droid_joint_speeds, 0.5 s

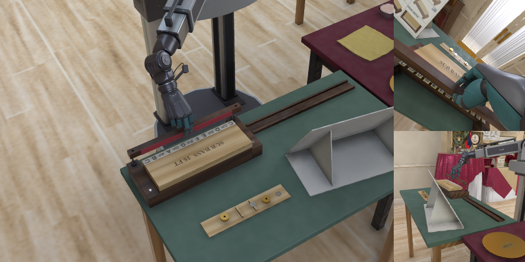R joints 48 78 67 34 -56 -63, 522 -381 137, 2 1 -100, 100 2 2, 20, tips 14 38 123, 22 73 124, 2 73 126, -9 31 78, -18 32 70. Torso joints 696. Base. Camera 1643 -859 1334, -64 30 -71, 48 87 -7

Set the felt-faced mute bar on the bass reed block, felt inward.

[0.08, -0.06, -0.025, 0.16, 0.03, -0.18, 0.95, 0.000, 0.000, 0.000, 0.000, 0.000, 0.000, 0.000, 0.000, 0.000, 0.000, 0.000, 0.000, 0.000, 0.000, 0.000, 0.000, 0.000, 0.000, 0.000]
